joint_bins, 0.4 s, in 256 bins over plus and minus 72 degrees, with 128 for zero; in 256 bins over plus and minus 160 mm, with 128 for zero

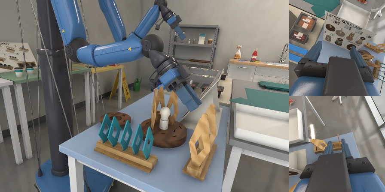R joints 15 11 93 -4 -58 5, 640 -381 233, 67 -24 -70, -34 -94 0, 30. L joints -2 18 128 0 -105 0, 581 200 436, 65 -2 -76, -3 -100 0, 94. Torso joints 793. Camera 580 -894 409, -17 94 -31, 98 20 7

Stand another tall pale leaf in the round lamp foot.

128 135 109 127 140 130 81 128 128 128 128 128 128 255 128
